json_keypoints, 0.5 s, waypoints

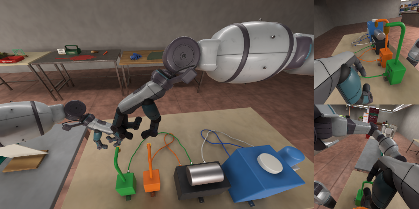R 319 26 1255, -38 4 -93, 9 100 0, 10, tips 24 37 134, 26 80 135, 9 55 93. L 451 195 994, -40 -6 -92, -14 99 0, 13, tips 24 -35 133, 26 -82 135, 9 -55 92. Base. Camera 126 -10 1548, 75 -9 -65, -11 -99 0
{"right": {"points": [364.3, 21.4, 1366.4, 317.8, 10.7, 1255.2, 320.4, 40.6, 1255.3], "thumb": [23.8, 36.9, 133.5], "index": [26.0, 80.0, 135.0], "middle": [8.8, 54.6, 92.6]}, "left": {"points": [498.7, 201.7, 1103.4, 448.5, 211.0, 993.5, 453.2, 178.1, 993.6], "thumb": [23.8, -34.7, 133.1], "index": [25.7, -82.1, 134.9], "middle": [8.9, -54.5, 92.5]}, "base": [0.0, 0.0, 0.000]}

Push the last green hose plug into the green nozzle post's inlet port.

{"done": true}
